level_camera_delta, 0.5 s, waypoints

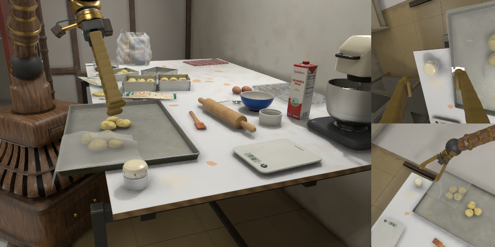R -178 229 729, 29 88 -36, -26 44 86, 105. Camera 418, 0 35 94, 100 -1 0

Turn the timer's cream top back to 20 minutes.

done
